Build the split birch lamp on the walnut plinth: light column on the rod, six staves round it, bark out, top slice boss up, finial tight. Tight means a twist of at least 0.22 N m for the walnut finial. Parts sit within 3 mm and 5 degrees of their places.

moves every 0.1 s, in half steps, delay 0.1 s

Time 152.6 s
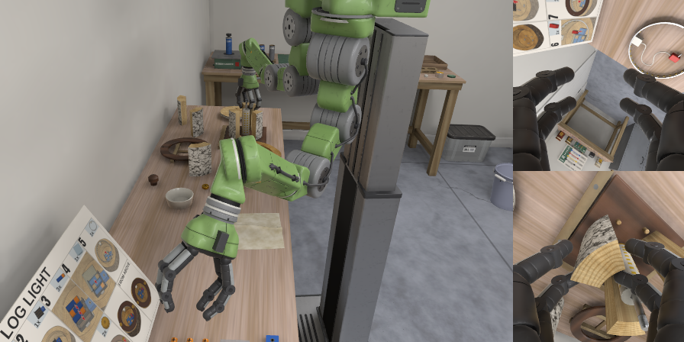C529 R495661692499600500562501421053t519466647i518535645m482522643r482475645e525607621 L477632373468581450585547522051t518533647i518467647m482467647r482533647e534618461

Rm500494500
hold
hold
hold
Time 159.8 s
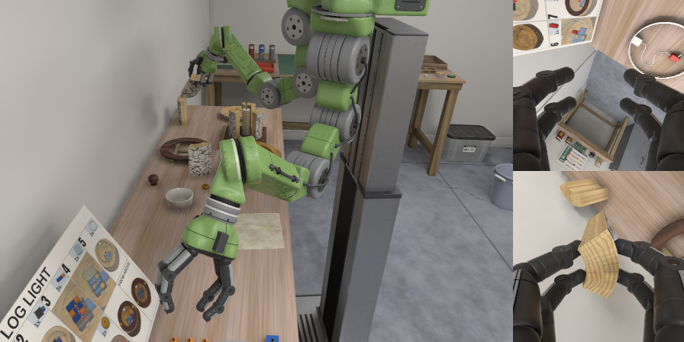C529 R443626674452575545541564435028t518479645i518523645m482522645r482478645e523616601 L477632373468581450585547522051t518533647i518467647m482467647r482533647e534618461

R503500495494504501500
hold
hold
R504498499
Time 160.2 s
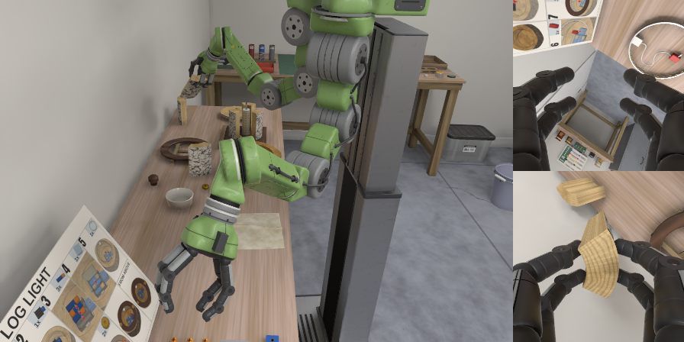C529 R443627673452576544539563433028t518479645i518523645m482522645r482478645e522616601 L477632373468581450585547522051t518533647i518467647m482467647r482533647e534618461

hold
hold
hold
B497500500
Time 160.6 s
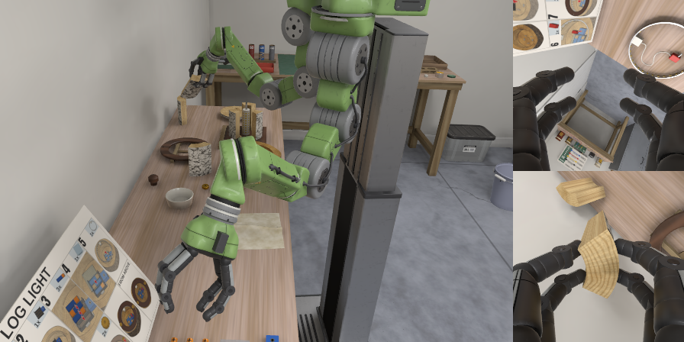C529 R443627673452576544539563433028t518479645i518523645m482522645r482478645e523616601 L477632373468581450585547522051t518533647i518467647m482467647r482533647e534618461

B487500500
B473500500
B460501500
B450501499
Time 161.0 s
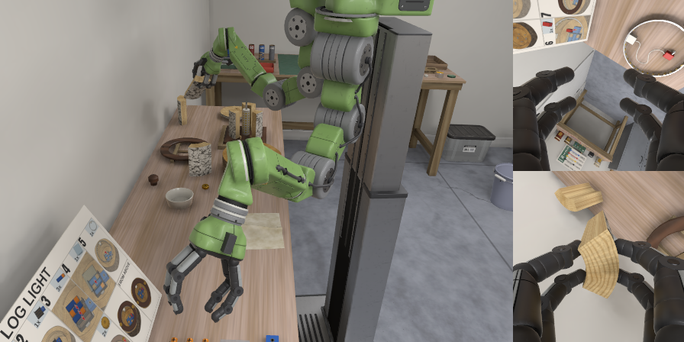C529 R451628674453577544540563433028t518479645i518523645m482522645r482478645e533616601 L486633374469581450586547522051t518533647i518467647m482467647r482533647e545618462

B443501499
B440501500
B443501500
B450501500
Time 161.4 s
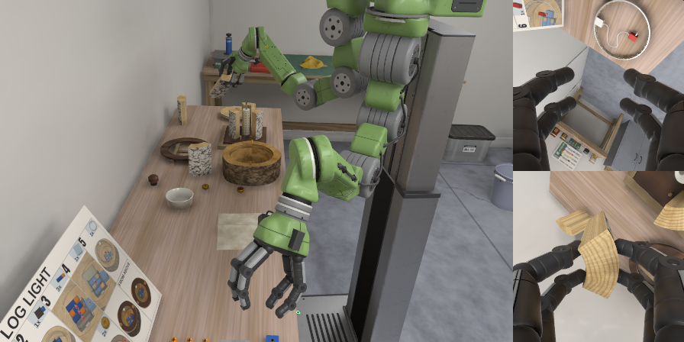C529 R480626676452576544539563433028t518479645i518523645m482522645r482478645e558616603 L514632376468581450585548522051t518533647i518467647m482467647r482533647e569618464

B459500500
B471500500
B485500500
hold
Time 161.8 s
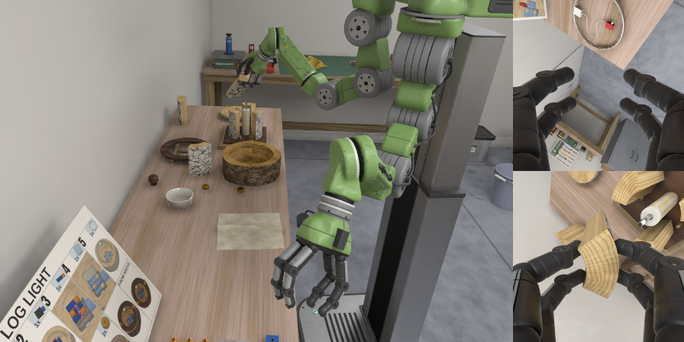C529 R493626677452576543539563433028t518479645i518523645m482522645r482478645e571616604 L527631377467581450585548522051t518533647i518467647m482467647r482533647e582618465

hold
Ri499459477m499459478r499540479
hold
hold
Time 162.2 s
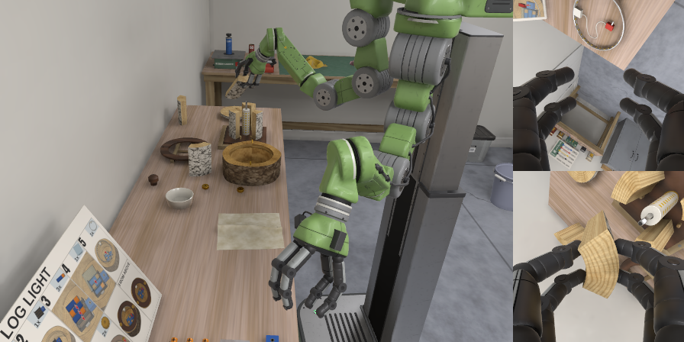C529 R490627677453577544539563433028t518479645i518523645m482522645r482478645e571616604 L524632377468581450586547522051t518533647i518467647m482467647r482533647e582618465

hold
hold
hold
hold
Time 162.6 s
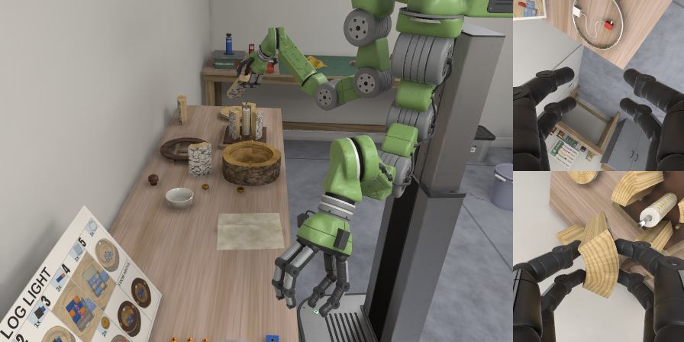C529 R492627677452576544539563433028t518479645i518523645m482522645r482478645e571616604 L526632377468581450585547522051t518533647i518467647m482467647r482533647e582618465

R500498500
R502488498498502500500
R505474495494506501500
R506456489488510500500
